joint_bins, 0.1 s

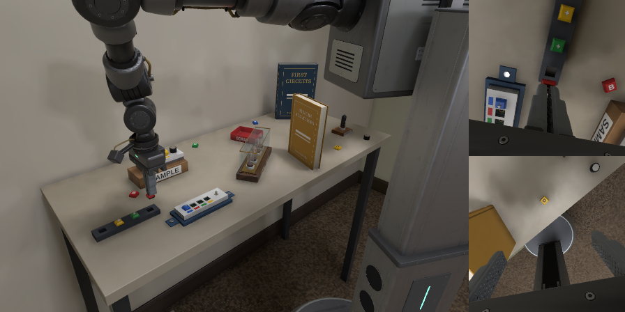R joints 118 6 -118 128 -54 8 -153, 379 -78 283, 0 0 -100, 0 -100 0, 110. L joints 56 103 -111 110 -36 -10 29, 155 621 79, 1 0 -100, 89 46 1, 3. Torso joints 929. Camera -578 568 541, 86 -20 -46, -23 -97 0

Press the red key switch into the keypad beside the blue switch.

128 128 128 128 128 128 128 255 133 128 123 142 126 116 136 0 128
